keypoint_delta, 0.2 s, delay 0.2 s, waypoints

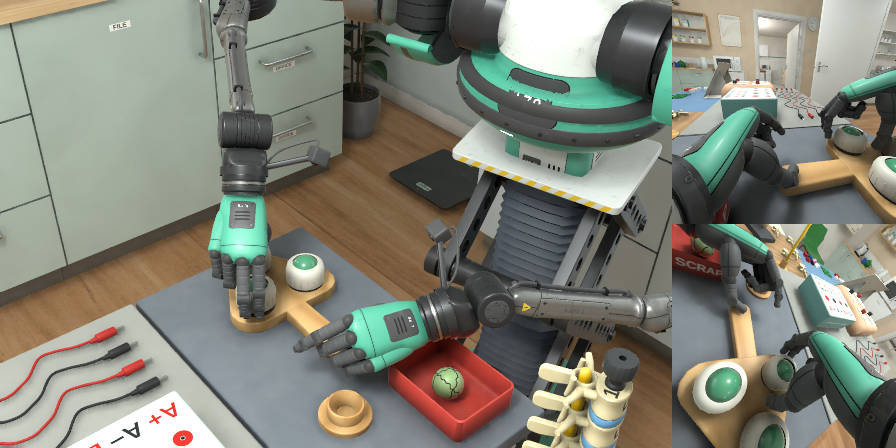R -106 722 854, -1 100 1, -1 1 -100, 68, tips 15 5 124, 24 88 125, 7 88 125, -10 40 65, -22 40 59. L -12 725 755, -72 63 29, 63 40 67, 35, tips 16 -14 121, 15 -83 126, 7 -44 74, -10 -41 66, -22 -39 59. Base. Camera 767, 1 58 81, 100 -1 0

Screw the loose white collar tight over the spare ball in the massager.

R498500499452500479548500518t501500500i500499500m500500500r500500501l500500500 L500511497509507504495498490t479510497i501500500m500500500r500500500l500500500 B500500500
